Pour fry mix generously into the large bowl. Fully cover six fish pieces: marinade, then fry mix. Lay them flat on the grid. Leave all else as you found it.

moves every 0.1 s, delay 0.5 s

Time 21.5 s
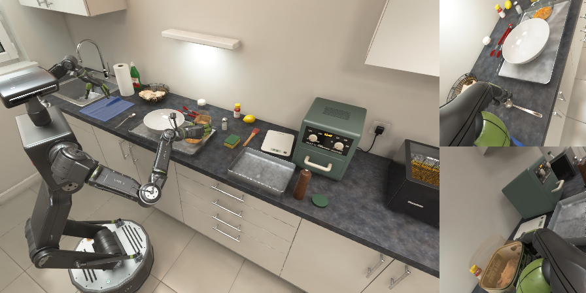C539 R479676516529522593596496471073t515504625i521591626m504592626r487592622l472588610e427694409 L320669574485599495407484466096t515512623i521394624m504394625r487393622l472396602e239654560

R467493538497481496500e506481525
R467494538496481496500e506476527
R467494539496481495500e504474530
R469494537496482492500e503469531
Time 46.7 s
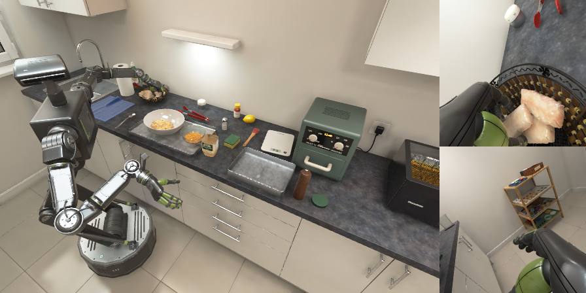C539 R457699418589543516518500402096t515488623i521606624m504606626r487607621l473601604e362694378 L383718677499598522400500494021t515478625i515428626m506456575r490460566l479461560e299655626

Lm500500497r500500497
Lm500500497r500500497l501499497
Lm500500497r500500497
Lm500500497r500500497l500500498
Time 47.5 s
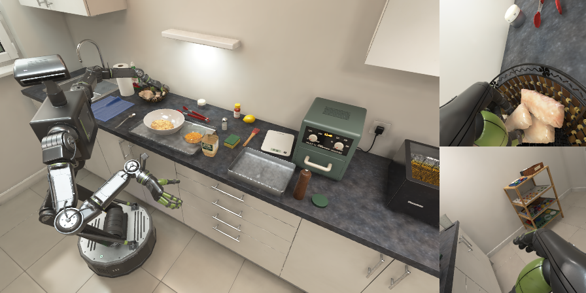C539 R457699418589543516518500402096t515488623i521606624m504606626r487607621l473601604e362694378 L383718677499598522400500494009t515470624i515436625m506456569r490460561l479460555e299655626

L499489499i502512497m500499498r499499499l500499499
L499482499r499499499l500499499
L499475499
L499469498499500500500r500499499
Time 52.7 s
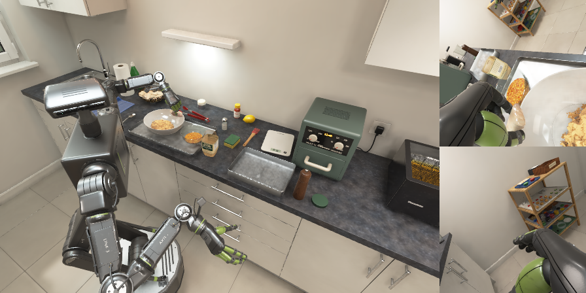C539 R520699357589543516518500402096t515488623i521606624m504606626r487607621l473601604e423694320 L435693566517598511447500585012t514472626i515434627m507457573r490459564l478461558e344653565

B515475500
Lt501494499 B511483500
B507490500
hold
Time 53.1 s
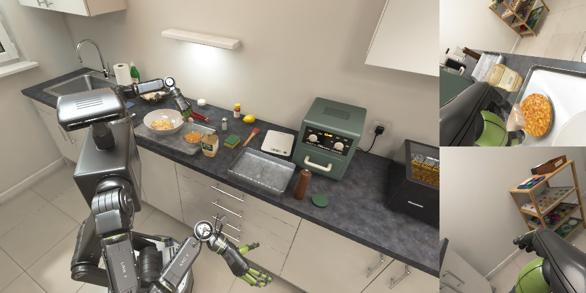C539 R537699341589543516518500402096t515488623i521606624m504606626r487607621l473601604e441693303 L453693549517598511447500585012t514472626i515434627m507457573r490459564l478461558e362653547

hold
hold
hold
hold
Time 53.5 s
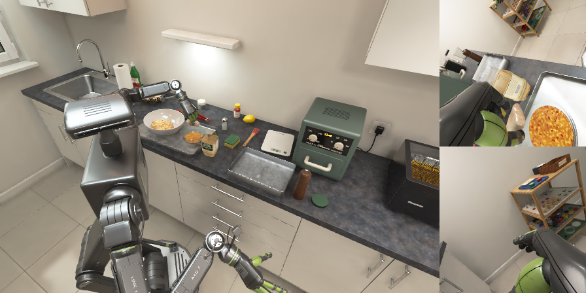C539 R546699332589543516518500402096t515488623i521606624m504606626r487607621l473601604e451693293 L461693541518598512447500585011t514472626i515434627m507457573r490459564l478461558e371653538

L501500498
L501511499
L500524500
L500535501
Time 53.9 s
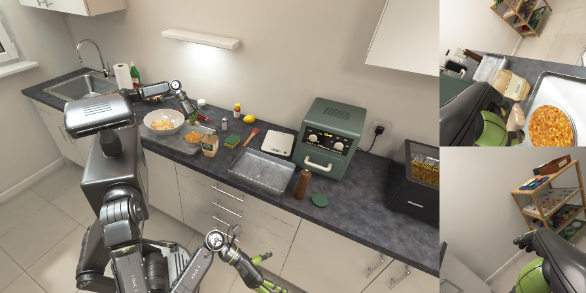C539 R545699333589542516518500402096t515488623i521606624m504606626r487607621l473601604e451693293 L461693542518598511447500585011t514472626i515434627m507457573r490459564l478461558e372653537

L500540501
L500537500
L500530499
L500523499
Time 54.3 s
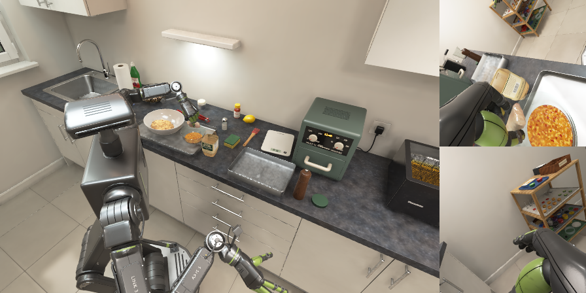C539 R546699333589543516518500402096t515488623i521606624m504606626r487607621l473601604e452694293 L461697542518598511447500585011t514472626i515434627m507457573r490459564l478461558e372653537

L500516500
L499508500
hold
hold
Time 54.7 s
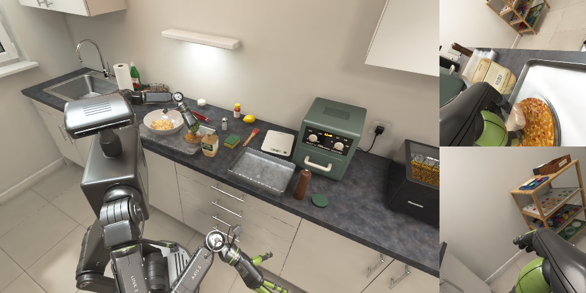C539 R546699333589543516518500402096t515488623i521606624m504606626r487607621l473601604e452694293 L461713542518598511447500585011t514472626i515434627m507457573r490459564l478461558e373653538

hold
Lt501496499i501504499
Lt500503499i500497499r500500501l500500501
Lt500512499i500489499m500500501
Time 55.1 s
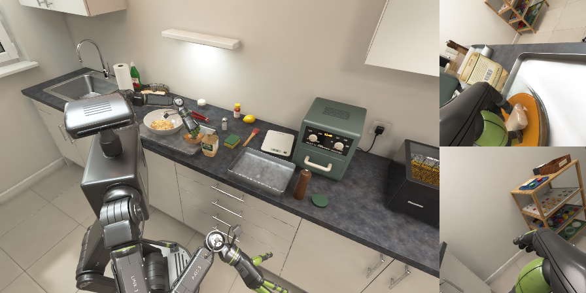C539 R546699333589542516518500402096t515488623i521606624m504606626r487607621l473601604e452694293 L461720542518598511447500585011t515472626i515434627m507457573r490459564l478461558e374653538

Lt500513499i500487499
Lt500512499i500488499r500500501
Lt500506500i500494500
Li500498500
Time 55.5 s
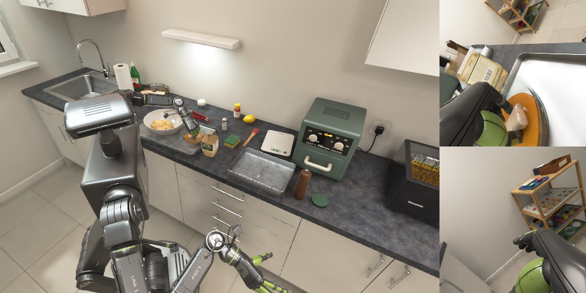C539 R546699333589542516518500402096t515488623i521606624m504606626r487607621l473601604e452694293 L461720542518598511447500585012t515472626i515434627m507457573r490459564l478461558e374653538

hold
hold
hold
L500495499
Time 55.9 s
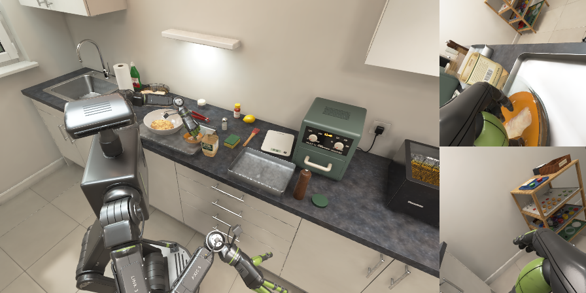C539 R546699333589542516518500402096t515488623i521606624m504606626r487607621l473601604e452694293 L461720542518598511447500585032t515486624i515420625m507457574r490459566l478461559e374653538

L500488499
L502482501t500499500
L506480504
L511482507
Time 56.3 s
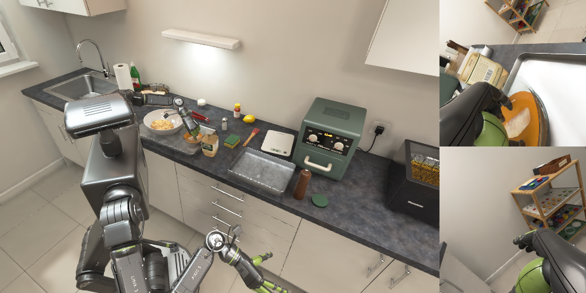C539 R546699333589542516518500402096t515488623i521606624m504606626r487607621l473601604e452694293 L461720542518598511447500585034t515487625i515420626m507457574r490459566l478461559e374653538

L514485508
L511489507
L505495503
hold
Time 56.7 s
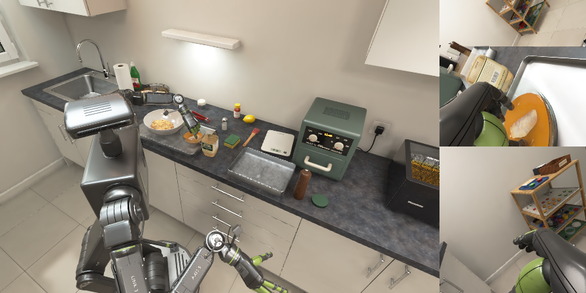C539 R546699333589542516518500402096t515488623i521606624m504606626r487607621l473601604e452694293 L462714542518598511447500585034t515487625i515420626m507457574r490459566l478461559e374653538

hold
hold
hold
L499499500
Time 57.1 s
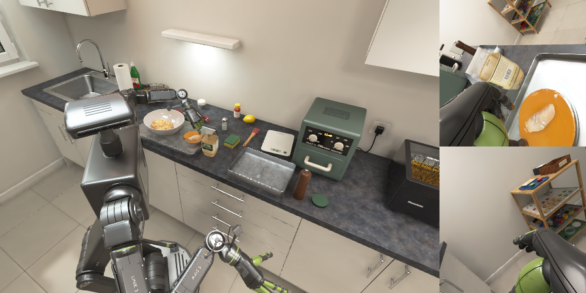C539 R546699333589543516518500402096t515488623i521606624m504606626r487607621l473601604e452694293 L467709546518598511447500585033t515486625i515420626m507457574r490459566l478461559e379653539

hold
L499499500
hold
hold
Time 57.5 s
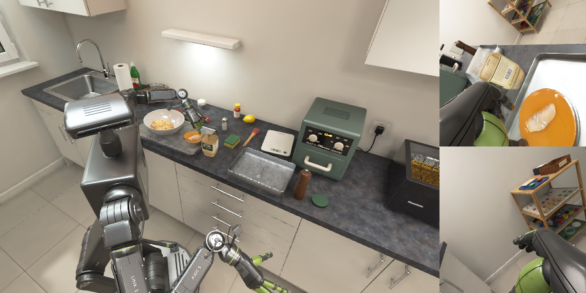C539 R546699333589542516518500402096t515488623i521606624m504606626r487607621l473601604e452694293 L467709546518598511447500585033t515486625i515420626m507457574r490459566l478461559e379653539

L496506498
L492513497500501500500t501495499i501505499r500500499l501500500
L494516497t500498500i500503500r500501500
L498517498t500495500i500504500
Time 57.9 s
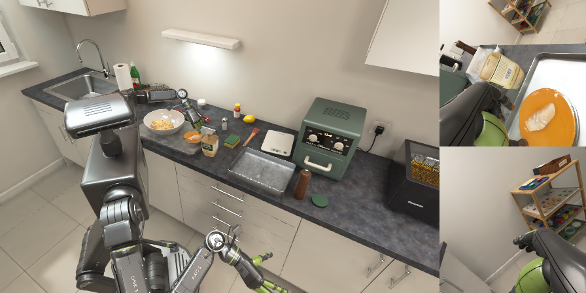C539 R546699333589543516518500402096t515488623i521606624m504606626r487607621l473601604e452694293 L467709546518598511447500585033t515486625i515420626m507457574r490459566l478461559e379653539

L500517499t500501500i499500500
L500516500t500501500
L500509500i500499500
hold
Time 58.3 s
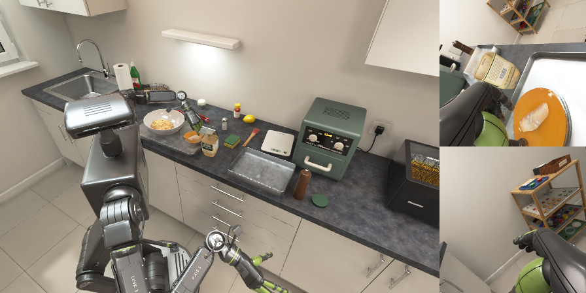C539 R546699333589543516518500402096t515488623i521606624m504606626r487607621l473601604e452694293 L465713545518598511448500585030t515484624i515422625m507457574r490459566l479461559e378653539

L499499499
hold
hold
hold
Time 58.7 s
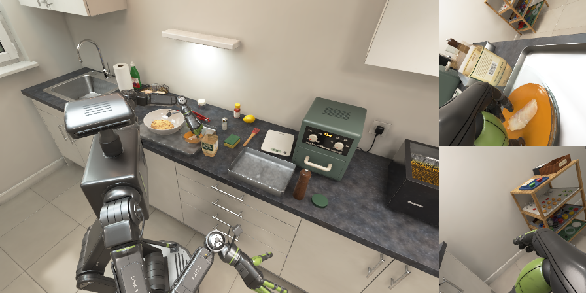C539 R546699333589543516518500402096t515488623i521606624m504606626r487607621l473601604e452694293 L465720545518598511448500585029t515484624i515423625m507457574r490460566l479461559e379653539

L500502499t500494500i500506500
L500504499t500488500i500512500
L500504500t500488500i500512500
L500504500t500497499i500503499
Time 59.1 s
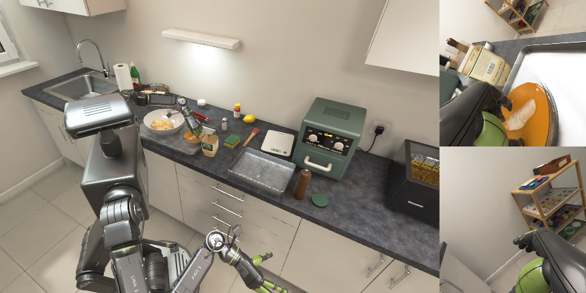C539 R546699333589542516518500402096t515488623i521606624m504606626r487607621l473601604e452694293 L465721545518598511448500585029t515484624i515423625m507457574r490460566l479461559e379653539

Lt501491498i502509498m500500498r500499498l500500499
L499502499t501486497i502514497m500500497r500500497l500500497
hold
Lm500500497r500500497
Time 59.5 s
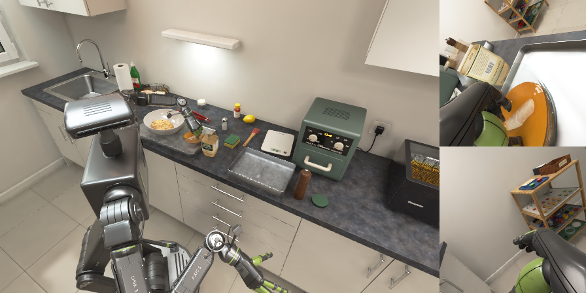C539 R546699333589542516518500402096t515488623i521606624m504606626r487607621l473601604e452694293 L465722545518598511448500585020t515478625i515429626m507457574r490460566l479461559e379654540

Lt502489497i502511497m500500497r500500497l501499498
Lt502489497m500500497l501499498
Lm500500497r500500497l501499498
Lm500500497l500500498
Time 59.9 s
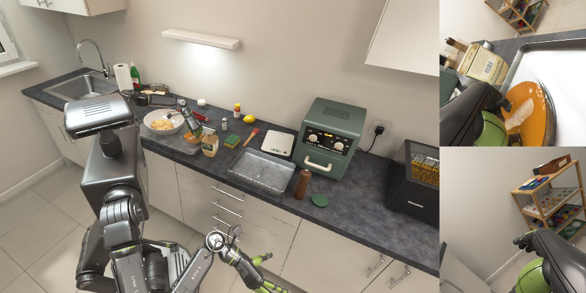C539 R546699333589542516518500402096t515488623i521606624m504606626r487607621l473601604e452694293 L465722545518598511448500585013t514473624i515434625m507457572r490460564l479460557e379654540

L499499500t501492498i501509498m500500497r500499497l500500498
L499493500t501494499i501507499m500500497l500500498
L499486500t500495499i500506499m500499498
L498481499t500497500i500505499r500499499l500499499
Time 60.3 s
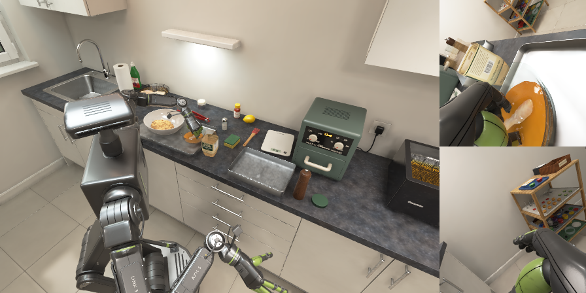C539 R546699333589542516518500402096t515488623i521606624m504606626r487607621l473601604e452694293 L465722545518598511448500585010t515471623i516435625m507457568r490460561l479460555e379654540

L497479497i500505499m500499501r500499500l500500501
L495475496m500500503r500499502
L493473495501501500500l500501502
L490474493502501498500m499500503e483501495
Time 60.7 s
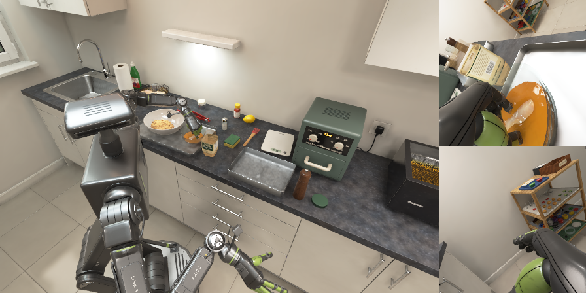C539 R546699333589543516518500402096t515488623i521606624m504606626r487607621l473601604e452694293 L465721545518598511448500585011t515471624i516434625m507456564r490459558l479459552e379654540

L486477491503500495500e475502491
L479484487505500491500t500496499r500500501l501500501
L474492485506500489500m500500501
L473499483507500489500
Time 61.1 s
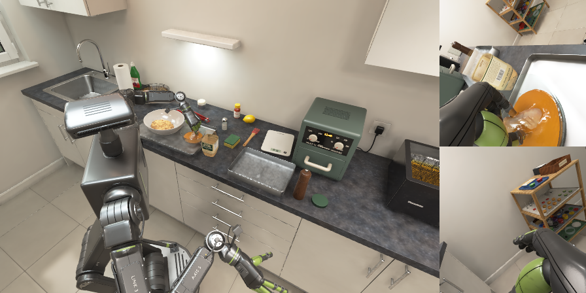C539 R546699333589543516518500402096t515488623i521606624m504606626r487607621l473601604e452694293 L464713544518598511448500585012t515472624i515434625m507456565r490458558l478459553e376653539

L474504483507500489500
L480508487505500491500
L488511492503500494500
L497514498500500500500
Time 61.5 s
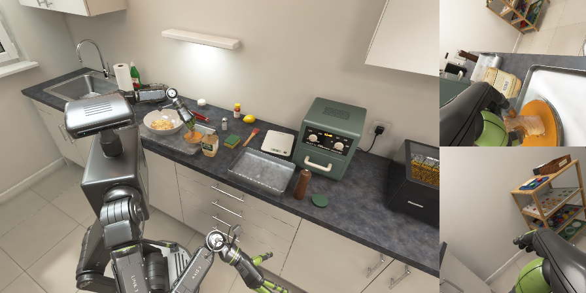C539 R546699333589542516518500402096t515488623i521606624m504606626r487607621l473601604e452694293 L456703540528595517448500586011t515471624i515435625m506456567r490458560l479460554e365653534

L504515503497500505500
L509515505494500509500
L511515506493500511500m500500501
L512514507493500512500
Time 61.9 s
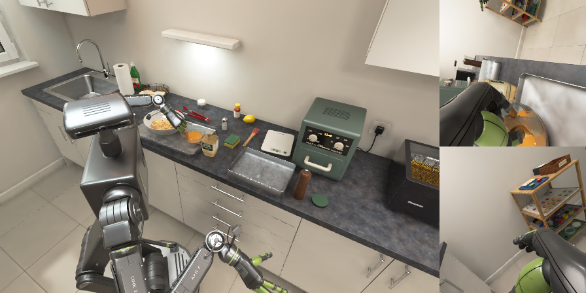C539 R545699332589542516518500402096t515488623i521606624m504606626r487607621l473601604e452694293 L447705534541587525448500585010t516471624i515435625m506456568r490458560l479460555e348653523

L512514507493500511500i500501500
L511513507494500509500
L510511506497500506500
L509509505499500503500t500499500i500501500
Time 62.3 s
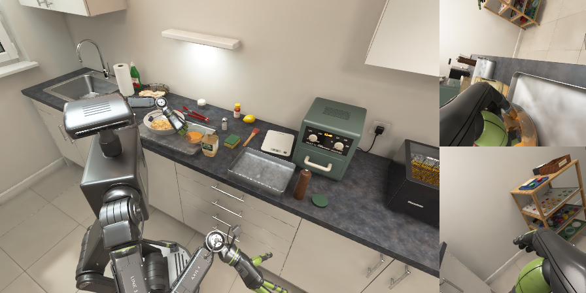C539 R546699332589542516518500402096t515488623i521606624m504606626r487607621l473601604e452694293 L448712535534592520448500585006t514468623i516438625m506456568r490458560l479460555e351653526

L506507504t500501500i500499500m500500506r500502505l500501505
L503504502t500499500i500501500m500500504r500501504l500501503
Lm500500501r499501501l500500501
Lm500500498
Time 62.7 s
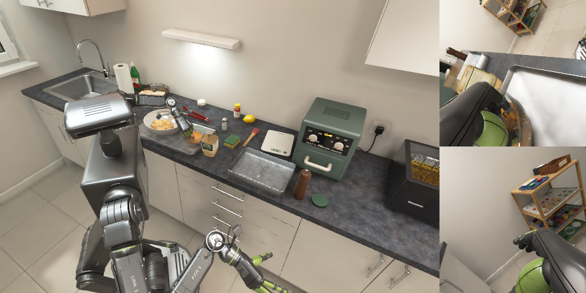C539 R546699333589543516518500402096t515488623i521606624m504606626r487607621l473601604e452694293 L453718538519597511448500585005t515467623i516439625m506456568r490458560l479460555e364653534

Lm500500497r500500498l500499498
Li500501500
Lr500499499
hold
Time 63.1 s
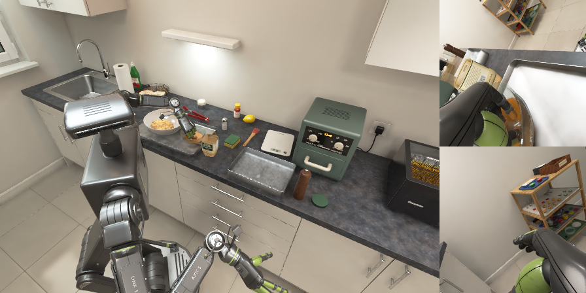C539 R546699333589542516518500402096t515488623i521606624m504606626r487607621l473601604e452694293 L455720539518598511448500585005t515468623i516439625m506456572r491460564l479461558e369653536

Lt500498500
hold
Li500501500
Lt501499500
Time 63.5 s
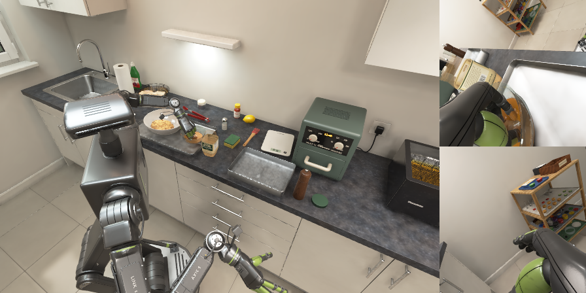C539 R546699333589542516518500402096t515488623i521606624m504606626r487607621l473601604e452694293 L455720539518598511448500585004t515467623i516440625m507456569r490459562l478460556e369653536

Lt501505500i500495500m500500501r500501501l501501501
Lt500513501i499487501m500501503r500501503l501501503
Lt500516501i499483501m500501504r500502503
Lt500515501i499486500r500500502l500500502
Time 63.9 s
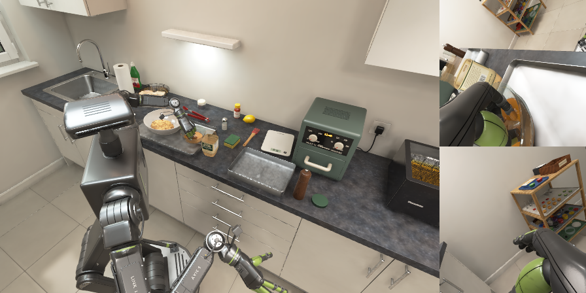C539 R546699333589542516518500402096t515488623i521606624m504606626r487607621l473601604e452694293 L455720539518598511448500585004t515467623i516440625m507456569r490459562l478460556e369653536

Lt501512500m500500502r500500503l500500501
Lt500505500i500498500m500499501
Lt500501500
Lt500499500
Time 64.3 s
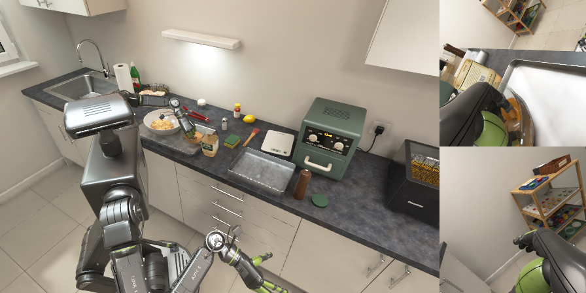C539 R546699333589542516518500402096t515488623i521606624m504606626r487607621l473601604e452694293 L455720539518598511448500585013t515473624i515433626m507457571r490460563l479461558e369653536

hold
L499497500t501499500
L500488500
L504480501
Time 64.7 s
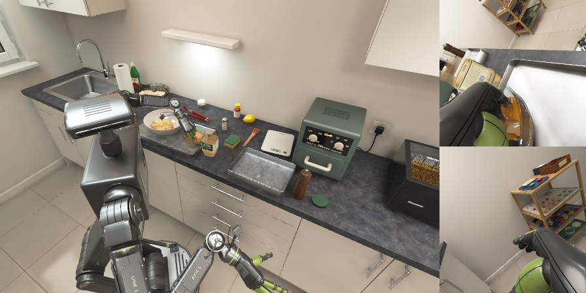C539 R546699333589542516518500402096t515488623i521606624m504606626r487607621l473601604e452694293 L455721539518598511448500585031t515485624i515422626m507457574r490460567l479461559e369653536

L513479507
L521481512r500500499
L524485514
L521489512
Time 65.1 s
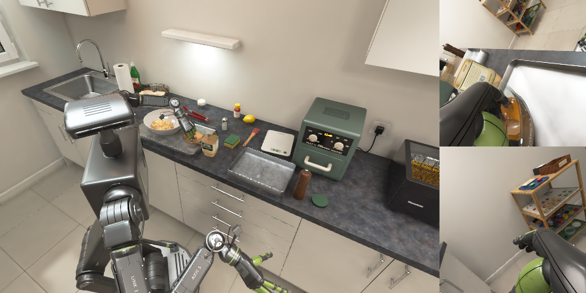C539 R546699333589542516518500402096t515488623i521606624m504606626r487607621l473601604e452694293 L455720540518598511448500585030t515484624i515423626m507456574r490460567l479461559e369653536

L512493506
L503497501
hold
hold
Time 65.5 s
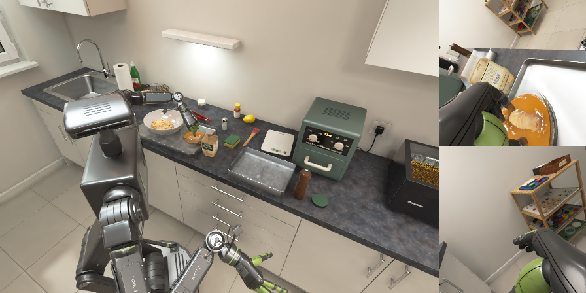C539 R546699333589542516518500402096t515488623i521606624m504606626r487607621l473601604e452694293 L462711543518598511448500585030t515484624i515423626m507456574r490460567l479461559e373653538

hold
L497499497500510500500t500501500i500499500
L494499495500520500500
L494499493500524500500
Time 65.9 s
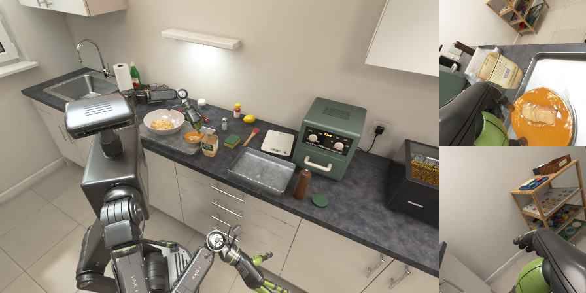C539 R546699333589543516518500402096t515488623i521606624m504606626r487607621l473601604e452694293 L466710546517598511448500585030t515484624i515423626m507456574r490460566l479461559e379654539

L493499493500526500500
L493499493501527500500
L493500493501526500500
L494506494500522500500
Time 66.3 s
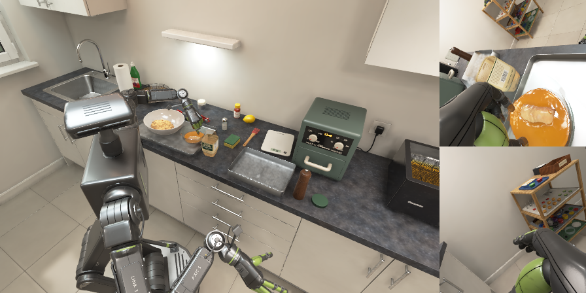C539 R546699333589542516518500402096t515488623i521606624m504606626r487607621l473601604e452694293 L465709545519598509457500590030t515484624i515422626m507456574r490460566l479461559e380654540

L496512495500516500500
L497516497500509500500
L499517499
L500517500
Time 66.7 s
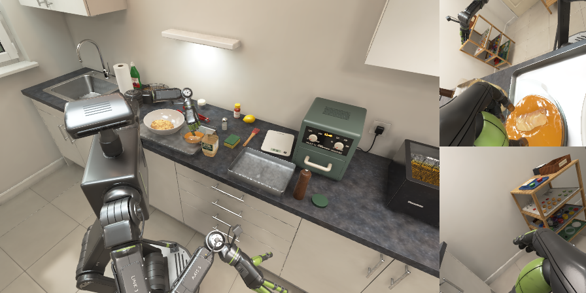C539 R546699333589543516518500402096t515488623i521606624m504606626r487607621l473601604e452694293 L463710543521598502491500600031t515485624i515422626m507456574r490460566l479461559e386654541

L499515499
L499509499
hold
hold
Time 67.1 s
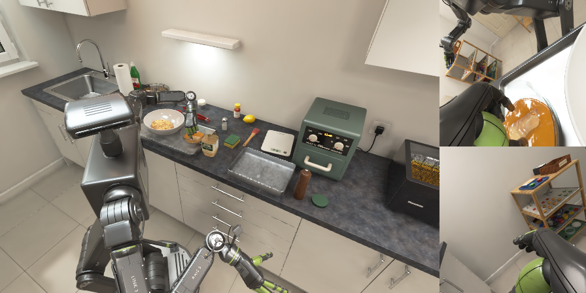C539 R546699333589543516518500402096t515488623i521606624m504606626r487607621l473601604e452694293 L461715541521598496516500599031t515485624i515422626m507456574r490460566l479461559e391655542

hold
hold
hold
hold
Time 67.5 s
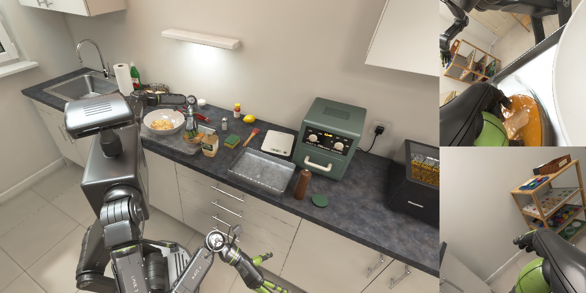C539 R546699333589543516518500402096t515488623i521606624m504606626r487607621l473601604e452694293 L461721541521598496516500599031t515485624i515422626m507456574r490460566l479461559e392656542

hold
L500501499t500492500i500509500
L500504499t500488500i500513500
L499505500t500488500i501514499
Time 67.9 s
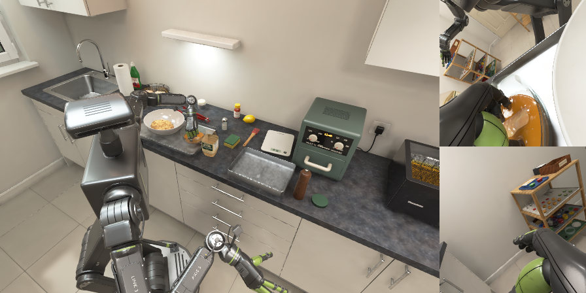C539 R546699333589543516518500402096t515488623i521606624m504606626r487607621l473601604e452694293 L461721541521598496516500599031t515485624i515422626m507456574r490460566l479461559e392656542

L499504500t500490500i500508499
L499504500t500498499i501507498
Lt501493498i502512497m500500498r500500498l500500499
Lt502488497i503516496m500500497r500500497l500500497
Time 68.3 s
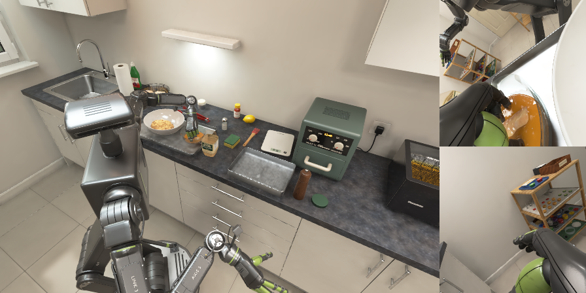C539 R546699333589543516518500402096t515488623i521606624m504606626r487607621l473601604e452694293 L461721541521598497516500599029t515484624i515423626m507456574r490460566l479461559e392656542

L499503500500500501500m500500497l501500497
L499503500m500500497r500500497
L499502500m500500497r500500497l501499498
L499495500i501511497m500500497l500500498
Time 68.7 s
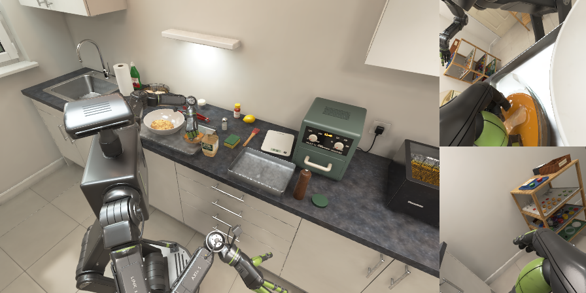C539 R546699332589542516518500402096t515488623i521606624m504606626r487607621l473601604e452694293 L461722541521598497516500599018t514477625i515432625m507456574r490460566l479461559e392656542

L499485500m500500497r500500497l500500498
L498477500t501491498i501509498m500500497r500500497l500500498
L498472500t500494499i500505499m500500497l500499498
L499468501t500495499m500499498r500499498
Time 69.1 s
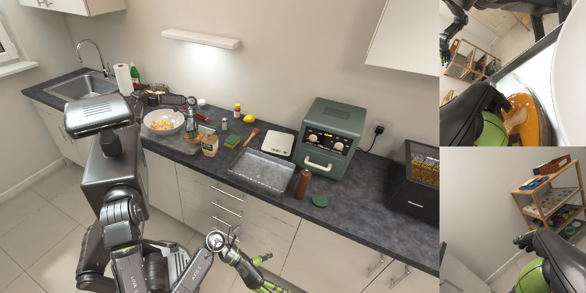C539 R546699332589542516518500402096t515488623i521606624m504606626r487607621l473601604e452694293 L461722541521598497516500599013t515475624i516437625m507456570r490460563l479461556e392656542

L498466502500499500500t500493499i501507499l500499499
L493462506500497500500t500491498i501509498m500499499l500499499
L487460510500493500500t501489498i502510497r499499499
L475469517500486500500t501488497i502512496m500500499l500499499
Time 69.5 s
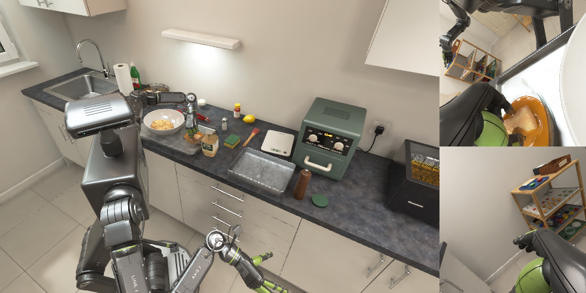C539 R546699333589543516518500402096t515488623i521606624m504606626r487607621l473601604e452694293 L461716541520598497516500599012t515475624i516438625m507456566r490460559l479460553e391656542

Re500500500 L465480524500479500500t501487497i502513496r499499499e465501492
L460490529500476500500m500500499r500499499
L458497530499476500500
L458500531500475500500r500499499
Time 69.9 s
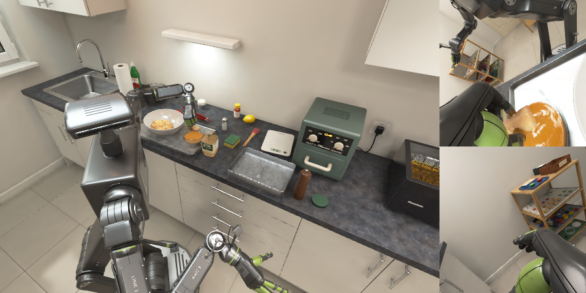C539 R546699333589543516518500402096t515488623i521606624m504606626r487607621l473601604e452694293 L459700543521598498512500599014t515475624i515437626m507455564r490459558l478459552e389654542

L459500531500475500500r500499499
L460501530500475500500
L462504529500477500500
L469515524500482500500
